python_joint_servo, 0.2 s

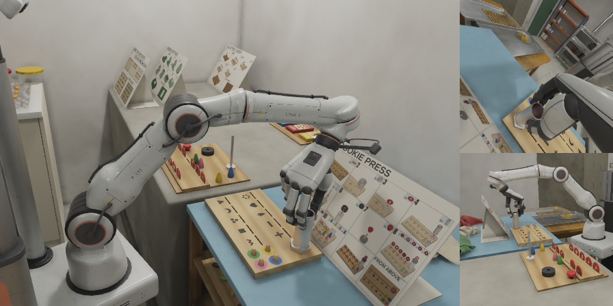R joints 27 35 60 -86 155 79, 508 -328 949, 1 1 -100, -100 -7 -1, 37, tips 22 36 177, 33 94 179, 9 94 178, -14 61 79, -31 59 72. Torso joints 356. Base. Camera -196 -792 1520, 60 67 -44, 76 -65 6
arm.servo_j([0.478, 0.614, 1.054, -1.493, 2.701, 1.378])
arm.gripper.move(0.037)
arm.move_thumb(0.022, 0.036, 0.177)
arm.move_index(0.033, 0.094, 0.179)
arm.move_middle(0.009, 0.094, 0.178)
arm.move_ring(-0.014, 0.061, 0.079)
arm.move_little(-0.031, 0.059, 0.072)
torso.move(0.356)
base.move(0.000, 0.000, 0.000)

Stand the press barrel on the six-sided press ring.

arm.servo_j([0.473, 0.612, 1.058, -1.495, 2.692, 1.373])
arm.gripper.move(0.023)
arm.move_thumb(0.022, 0.045, 0.175)
arm.move_index(0.033, 0.088, 0.177)
arm.move_middle(0.009, 0.091, 0.176)
arm.move_ring(-0.015, 0.061, 0.079)
arm.move_little(-0.030, 0.059, 0.073)
